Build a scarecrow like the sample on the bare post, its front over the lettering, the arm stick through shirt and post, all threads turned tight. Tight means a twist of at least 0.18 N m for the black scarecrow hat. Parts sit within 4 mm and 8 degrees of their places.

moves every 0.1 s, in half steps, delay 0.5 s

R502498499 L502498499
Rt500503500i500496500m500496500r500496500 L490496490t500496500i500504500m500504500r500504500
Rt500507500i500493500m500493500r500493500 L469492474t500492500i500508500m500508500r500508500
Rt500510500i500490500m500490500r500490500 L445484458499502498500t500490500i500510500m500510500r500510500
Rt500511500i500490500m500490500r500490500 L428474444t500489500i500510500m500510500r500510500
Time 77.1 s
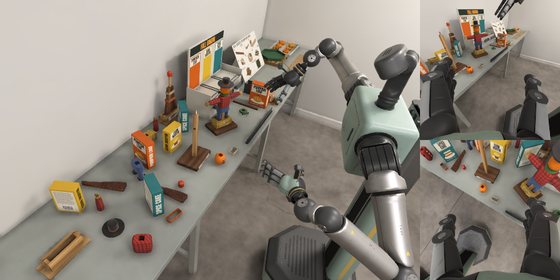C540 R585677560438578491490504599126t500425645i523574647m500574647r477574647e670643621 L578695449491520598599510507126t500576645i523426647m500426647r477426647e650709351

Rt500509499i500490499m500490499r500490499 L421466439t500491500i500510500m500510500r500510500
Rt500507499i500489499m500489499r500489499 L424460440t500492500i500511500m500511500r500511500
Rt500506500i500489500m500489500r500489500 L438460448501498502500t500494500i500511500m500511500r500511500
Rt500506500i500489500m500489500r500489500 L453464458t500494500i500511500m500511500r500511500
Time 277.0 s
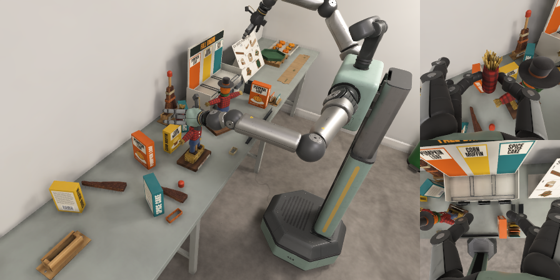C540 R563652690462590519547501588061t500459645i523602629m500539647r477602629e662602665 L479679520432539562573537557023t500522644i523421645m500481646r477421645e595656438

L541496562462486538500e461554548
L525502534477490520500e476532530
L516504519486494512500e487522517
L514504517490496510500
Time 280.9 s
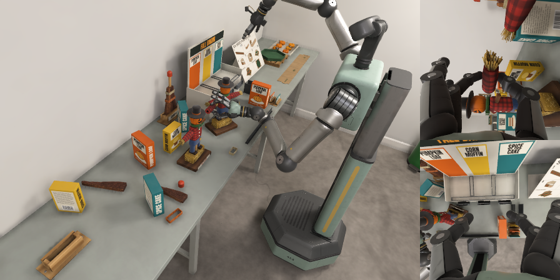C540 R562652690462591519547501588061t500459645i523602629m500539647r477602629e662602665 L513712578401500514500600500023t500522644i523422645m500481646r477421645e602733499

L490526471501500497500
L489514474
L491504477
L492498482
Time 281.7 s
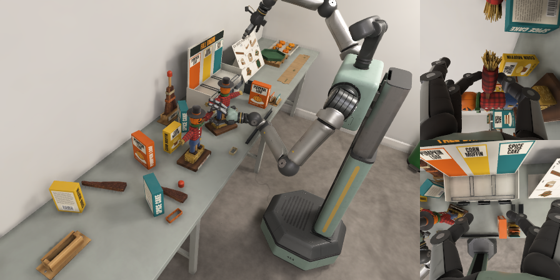C540 R562652690462591519547501588061t500459645i523602629m500539647r477602629e662602665 L510720571401504514503600498023t500521644i523423645m500480646r477422645e602731491

L478502462500498500500
L482500469500498500500
L489500477
L496500489
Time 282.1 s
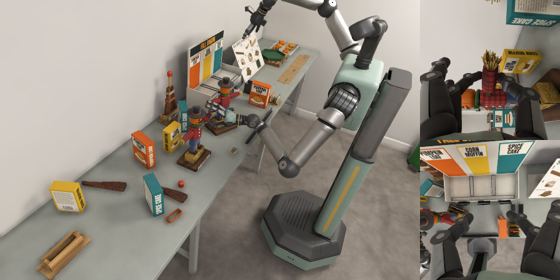C540 R562652690462591519547501588061t500459645i523602629m500539647r477602629e662602665 L506720565401504513503600498023t500521644i523423645m500480646r477422645e602730486

hold
hold
L501498497t500486495m500522492
Lt500495499m500508498
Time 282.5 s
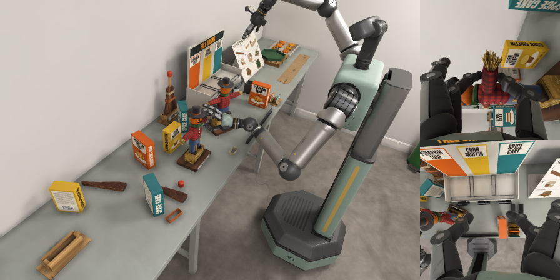C540 R563652690462590519547501588061t500459645i523602629m500539647r477602629e662602665 L502720559401504512503600498023t500521644i523423645m500480646r477422645e600727480

Lt500501500m500500501
Lm500499500
Lt500501500
Lm500500499
Lt500503500m500498499
Lt500508500i500492496m500493499r500492496
Lt500513500i500484491m500489499r500486492
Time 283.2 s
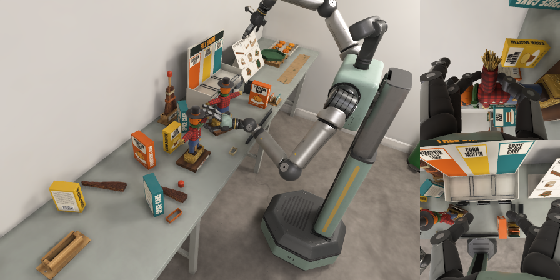C540 R562652690462591519547501588061t500459645i523602629m500539647r477602629e662602665 L502720558401504512504600498027t500522644i523423645m500477647r477422645e600727480

L506496499t500510500i500483491m500492500r500486492
L529496497t500506501i500484490r500487491
L551498491i500489492m500499501r500489492
L559498475500506500500i500493494r500491493
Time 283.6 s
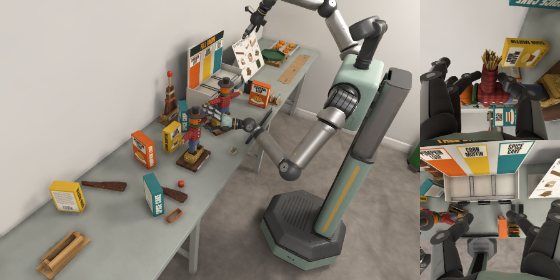C540 R562652690462591519547501588061t500459645i523602629m500539647r477602629e662602665 L502721558401504511504600498032t500525644i523422645m500475646r477421644e600727480

L557496455500512500500
L544496437500520500500r500496497
L531498429500530500500i500497497
L526498425500534500500
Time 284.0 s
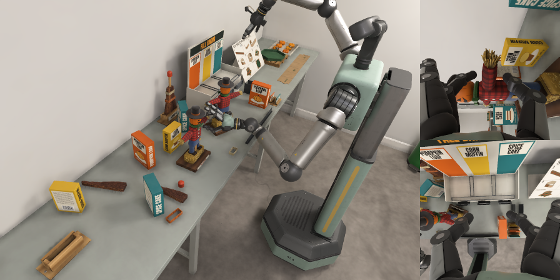C540 R562652690462591519547501588061t500459645i523602629m500539647r477602629e662602665 L507720557401504512504600498049t500534645i523402633m500467646r477405635e603728479

L523498429500536500500
L522498434500536500500
L522496434500536500500i500496497
L524496426500540500500
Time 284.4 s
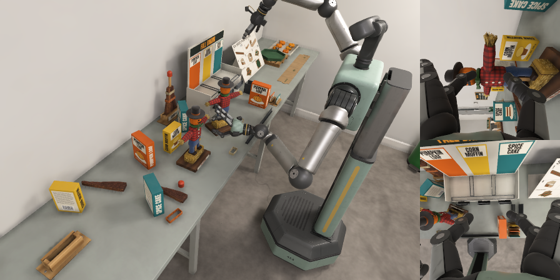C540 R563652690462591519547502588061t500459645i523602629m500539647r477602629e662602665 L517720546404504526503600498049t500534645i523400632m500467647r477398629e606712454

L525494416500542500500i500497498
L526492418500534500500
L523492429500524500500
L516494456501512502500i500501501
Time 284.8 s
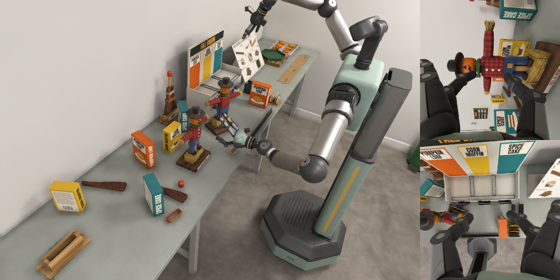C540 R562652690462591519547501588061t500459645i523602629m500539647r477602629e662602665 L523720530416504555502600497049t500534645i523399630m500467647r477397629e600673436

L508496482
hold
hold
hold
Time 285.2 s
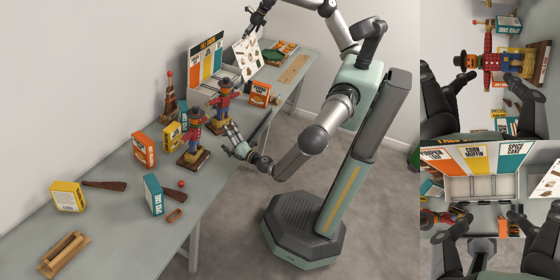C540 R562652690462591519547501588061t500459645i523602629m500539647r477602629e662602665 L528720515431505572502600496049t500534645i523397629m500467647r477398629e592648441

hold
L472498495t500499500m500501500
L439498491503500501500t500495499i500501500m500507499r500501501
L413500490t500498500i500500499m500502500r500500499
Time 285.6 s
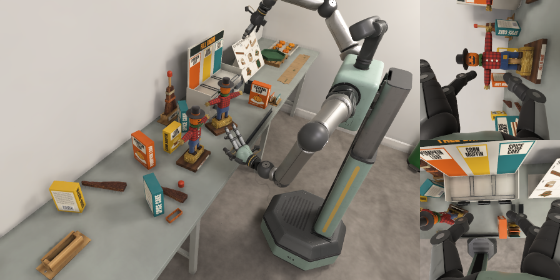C540 R562652690462591519547501588061t500459645i523602629m500539647r477602629e662602665 L529719513432504573502600496049t500534645i523398629m500467647r477398629e592648441

L398502488503500501500i500499499r500500499
L392500489503498501500r500499499
L396498496503498501500
L413498509503498501500m500499500
L435498519
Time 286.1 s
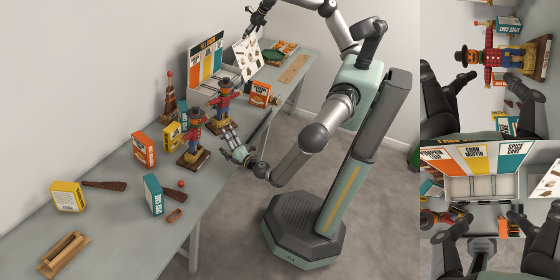C540 R562652690462591519547501588061t500459645i523602629m500539647r477602629e662602665 L520720512432503573501600497045t500533645i523399630m500470646r477398629e594652439

L466496517500500500500
hold
hold
hold
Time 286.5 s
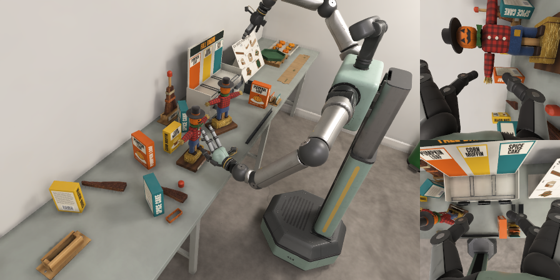C540 R562652690462591519547501588061t500459645i523602629m500539647r477602629e662602665 L494720510431500573500600500045t500532645i523397629m500470647r477397628e598669437

hold
L503498501
hold
hold
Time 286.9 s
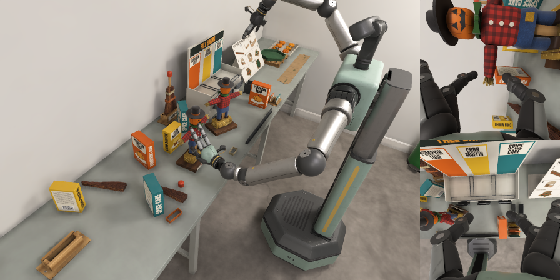C540 R562652690462591519547501588061t500459645i523602629m500539647r477602629e662602665 L490720512431500573500600501045t500532645i523397629m500469647r477397629e598674438

hold
hold
L504496500
hold
hold
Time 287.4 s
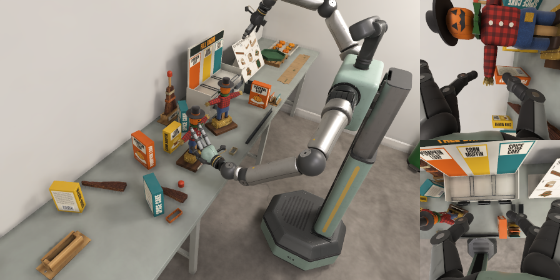C540 R562652690462591519547501588061t500459645i523602629m500539647r477602629e662602665 L490720512431500573500600500045t500532645i523397629m500469647r477397629e598674438

L489496518t500499500m500501500
L475496533
L469496539
L473498537
L485496522
L498496508
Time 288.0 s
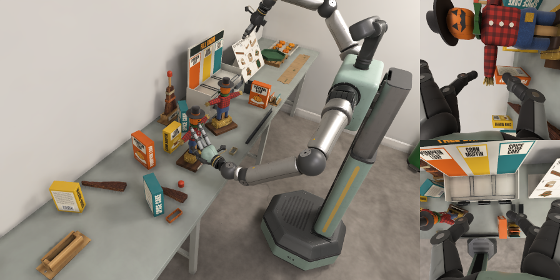C540 R562652690462591519547501588061t500459645i523602629m500539647r477602629e662602665 L489720513431500573500600500045t500532645i523397629m500469647r477397629e598676438

hold
Lt500498500m500502500
Lt500494500m500505500
Lm500509500
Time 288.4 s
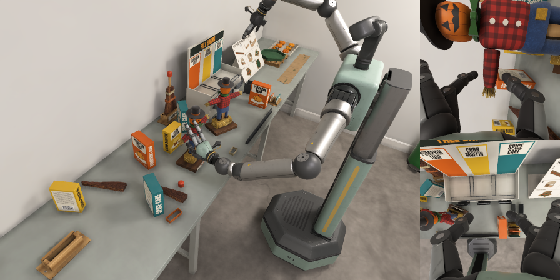C540 R562652690462591519547501588061t500459645i523602629m500539647r477602629e662602665 L482719520431500573500600501044t500532645i523397629m500470647r477397629e596683442

Lt500495500m500505500
Lt500495500m500505500
Lt500495500m500504500
Lt500496499i500501501m500506499r500501501
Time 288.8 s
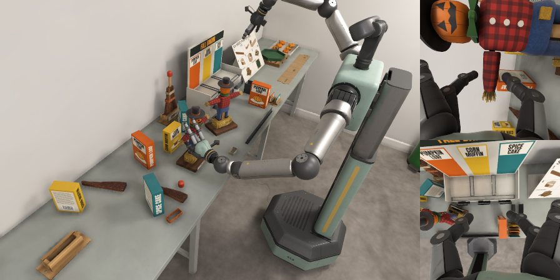C540 R562652690462590519547501588061t500459645i523602629m500539647r477602629e662602665 L483719521431500573500600500041t500530645i523397629m500471647r477397629e596683442

Lt500489496i500504504m500517494r500505504
Lt500484494i500506505m500525489r500506505
L504498502i500506505m500523491r500506505
L506498506i500506505m500521491r500506505
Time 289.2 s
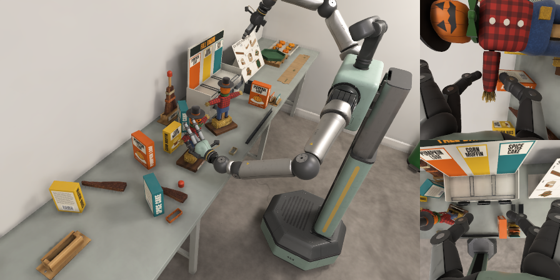C540 R562652690462591519547501588061t500459645i523602629m500539647r477602629e662602665 L482719521431500573500600500030t500525645i523397629m500477647r477397629e596683442

L507496505t500486495i500506505m500521492r500506505
L507496505i500506505m500520492r500507505
Li500506504r500507504
Lt500487496i500504503m500519493r500507504
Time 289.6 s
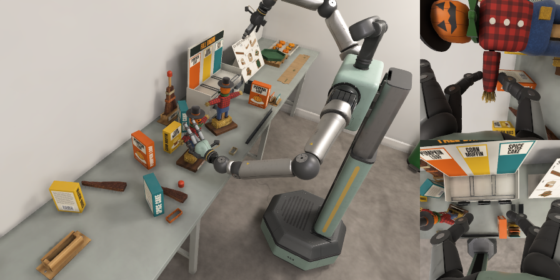C540 R562652690462591519547501588061t500459645i523602629m500539647r477602629e662602665 L483719521431500573500600500024t500522644i523401632m500481646r477401632e596683442

Li500503502r500507504
Li500503502r500507504
Li500501501r500507504
Li500501501
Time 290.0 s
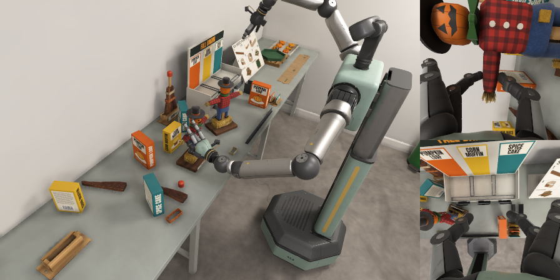C540 R562652690462591519547501588061t500459645i523602629m500539647r477602629e662602665 L483719521431500573500600500023t500522644i523408638m500481646r477408638e596683442

Lt500490497m500514495
Lt500497499m500505499r500499499
Lt500501500m500499500r500497498
hold
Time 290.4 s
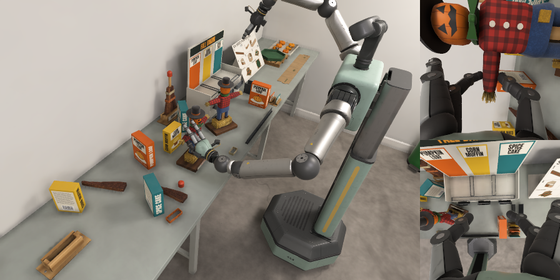C540 R562652690462591519547501588061t500459645i523602629m500539647r477602629e662602665 L483719521431500573500600500024t500522644i523412641m500481646r477418643e596683442

Lt500501500r500498499
Lt500501500m500499500
Lt500503500m500497500
Lt500508500i500495496m500492500r500493496
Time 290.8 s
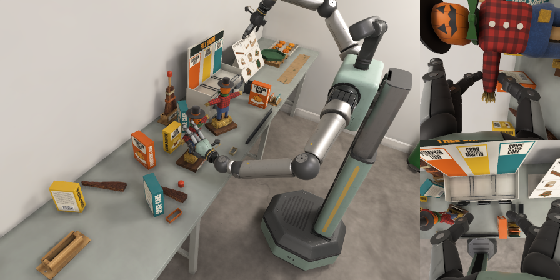C540 R562652690462591519547501588061t500459645i523602629m500539647r477602629e662602665 L483719522431500573500600500025t500523645i523412641m500480646r477420644e596683442

Lt500511500i500490493m500489500r500488493
Lt500508500i500490492r500487491
Li500491493r500488491
Li500493494r500491493
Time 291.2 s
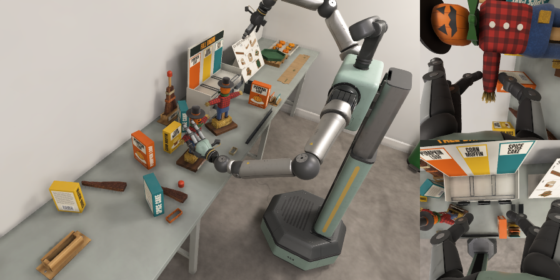C540 R562652690462591519547501588061t500459645i523602629m500539647r477602629e662602665 L483719522431500573500600500028t500525645i523412641m500479646r477417643e596683442

hold
Lr500497497
Li500498498r500499499
hold
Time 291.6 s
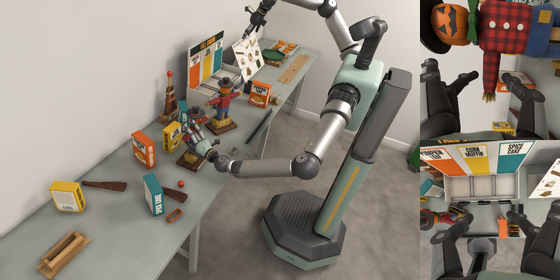C540 R562652690462591519547501588061t500459645i523602629m500539647r477602629e662602665 L483719522431500573500600500048t500534645i523403634m500468646r477404635e596683442

hold
hold
L505496497
L519496482
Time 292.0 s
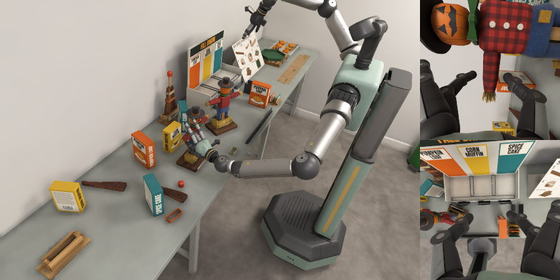C540 R562652690462591519547501588061t500459645i523602629m500539647r477602629e662602665 L483719522431500573500600500049t500534645i523398629m500467646r477398629e596683442

L536496463
L551494448
L557488439
L566482434
L570478429
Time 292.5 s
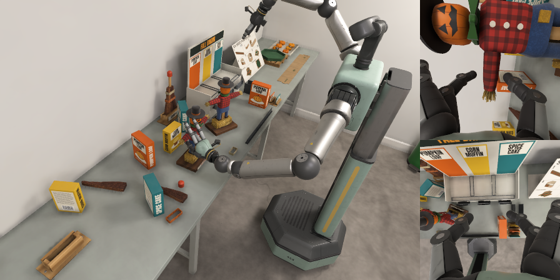C540 R562652690462591519547501588061t500459645i523602629m500539647r477602629e662602665 L484719520431500573500600500049t500534645i523398629m500467646r477397629e597681441

L570476429
L567476431
L558480441e500462504
L545484453e510484494
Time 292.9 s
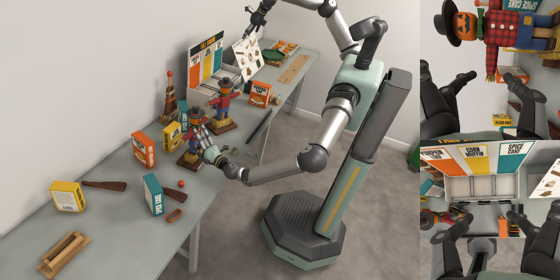C540 R562652690462590519547501588061t500459645i523602629m500539647r477602629e662602665 L497718507431500573501600500049t500534645i523398629m500467646r477397629e596663437

L524490474
L511496491
hold
hold
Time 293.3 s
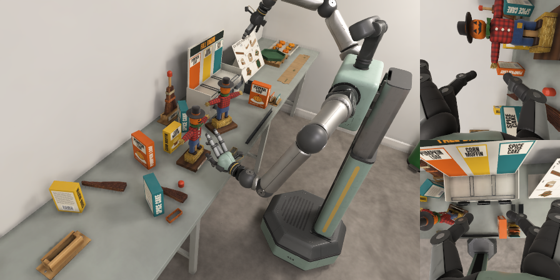C540 R562652690462591519547501588061t500459645i523602629m500539647r477602629e662602665 L510714493431501573501600500049t500534645i523397629m500467646r477397629e592648441

hold
hold
L504498500498500501500
hold
